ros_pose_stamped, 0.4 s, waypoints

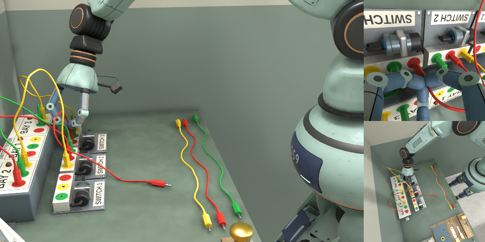R 581 -140 66, 26 39 -88, 43 77 47, 1, tips 0 -8 131, 9 3 133, -8 2 133. Base. Camera 455 749 483, -14 -90 -42, -99 15 0
pose: {position: {x: 0.5814, y: -0.1398, z: 0.0660}, orientation: {x: 0.246, y: 0.939, z: 0.230, w: 0.076}}
gripper: {position: 0.0011}
thumb: {thumb_x: 0.0000, thumb_y: -0.0080, thumb_z: 0.1306}
index: {index_x: 0.0086, index_y: 0.0025, index_z: 0.1334}
middle: {middle_x: -0.0084, middle_y: 0.0021, middle_z: 0.1334}
base: {forward: 0.0000, left: 0.0000, turn_left: 0.000}

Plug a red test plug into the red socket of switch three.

pose: {position: {x: 0.5793, y: -0.1429, z: 0.0626}, orientation: {x: 0.248, y: 0.945, z: 0.205, w: 0.067}}
gripper: {position: 0.0000}
thumb: {thumb_x: 0.0000, thumb_y: -0.0054, thumb_z: 0.1284}
index: {index_x: -0.0036, index_y: -0.0019, index_z: 0.1245}
middle: {middle_x: 0.0040, middle_y: -0.0023, middle_z: 0.1245}
base: {forward: -0.0002, left: -0.0002, turn_left: -0.001}
